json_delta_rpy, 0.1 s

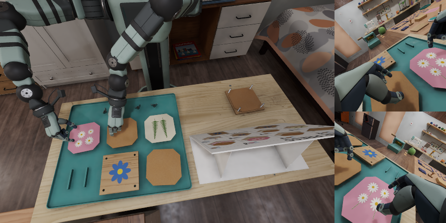R 574 -267 64, -6 35 -93, 99 17 0, 30, tips 12 10 105, 12 68 106, 5 37 63, -9 34 55. L 546 -109 63, 5 -35 -94, -99 -17 2, 29, tips 13 -10 104, 12 -68 105, 5 -36 62, -9 -34 56. Base. Camera 803 147 619, -52 -5 -85, -3 100 -4

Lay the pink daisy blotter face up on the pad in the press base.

{"right": {"position": {"x": 4.0, "y": -15.7, "z": -3.0}, "rotation": {"roll": -0.3, "pitch": 0.0, "yaw": 0.6}, "grip": 0.38}, "left": {"position": {"x": 2.0, "y": -15.8, "z": -2.8}, "rotation": {"roll": 0.2, "pitch": -0.1, "yaw": 0.9}}}
